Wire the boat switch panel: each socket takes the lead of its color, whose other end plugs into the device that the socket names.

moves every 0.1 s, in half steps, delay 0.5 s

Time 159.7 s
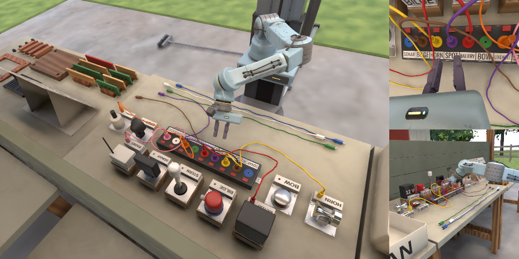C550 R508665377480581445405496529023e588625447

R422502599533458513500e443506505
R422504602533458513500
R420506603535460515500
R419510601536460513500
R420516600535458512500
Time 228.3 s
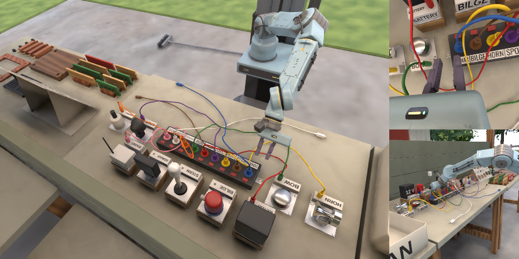C550 R543666353462570440414498552023e598608454

R437506601531466502500e463444533
R433512605529464506500e465446536
R429514606528462507500e465454533
R429518606527462506500
R429518606528462504500
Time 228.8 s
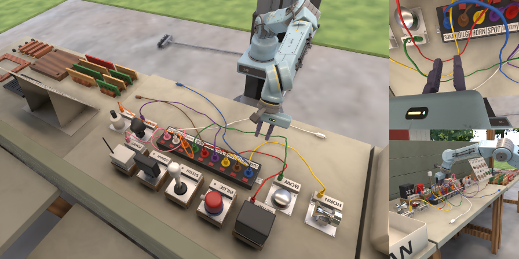C550 R541656367477591467410492542023e589600457

R429518606529464506500
R429518603528464507500
R430520605528464507500
R427518605528464507500
R429518603528464504500e478494509
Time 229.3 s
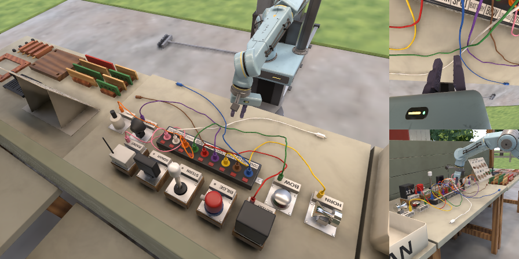C550 R523659395480597484402481507023e581587466

R429516603528464504500e487504498
R429518603528464507500e492510491
R429518603528464507500e492516488
R429516601527464506500e490522482
R427516602527464506500e482520486
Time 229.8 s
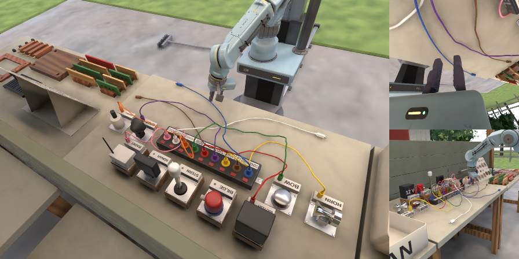C550 R503663423477597502407479469023e572581472

R427516602528464507500e478520487
R427518602528464507500e474526486
R431520597525464507500e468528485
R434526591522470507500e461526489
R448536571515482505500e458524495
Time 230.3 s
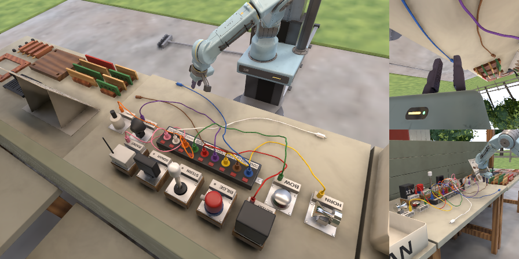C550 R484667451469593518425487435023e569584470

R468542545
R484538525
R492528512500500500500
R496516504
hold
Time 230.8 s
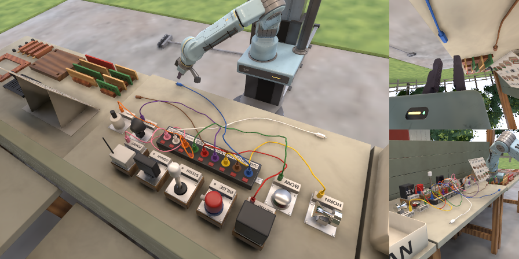C550 R465673477457586527448501414023e561590467

hold
hold
hold
R506518498
R511536498500498500500
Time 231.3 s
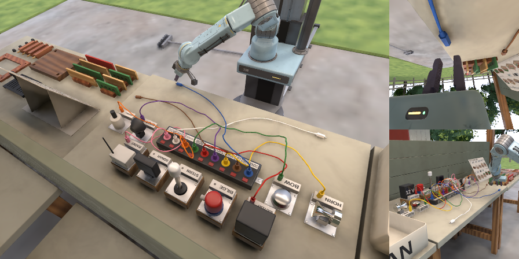C550 R461680482457586527450502414023e553594467

R509542498
R504538499
R501530499
R501520501
R500510500
R500502500
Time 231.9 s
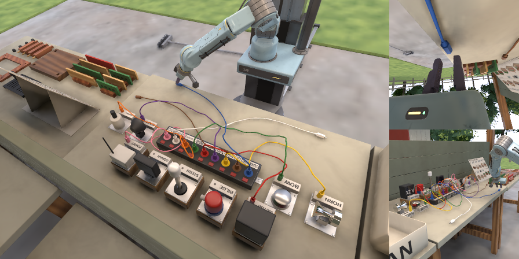C550 R463686482457586527450502413023e553596466

hold
R500500500500500500477
R500500500
hold
hold
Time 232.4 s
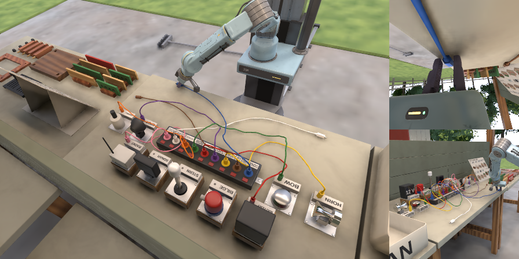C550 R463691481457586527450502413023e551599465

hold
hold
hold
hold
R500478497499500499500
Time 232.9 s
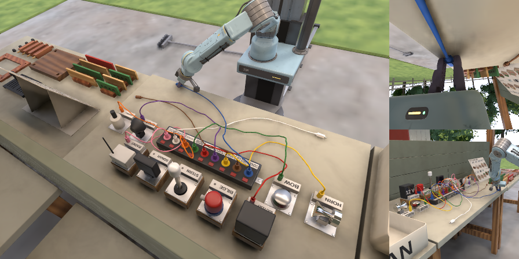C550 R463691482457586527450502413015e551599465

R500454492496502498500
R499432474482514498500
R496424453468526494500
R493428432461530492500
R491440414459532493500
R490448402458532495500
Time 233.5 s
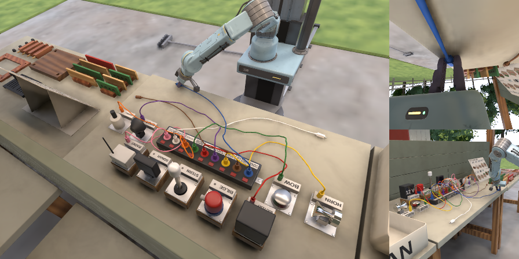C550 R463688481457586526450502413015e553596466

R489452397456532493500
R489458397458532492500
R486460394458532492500
R486462394458532495500
R486462394456532493500
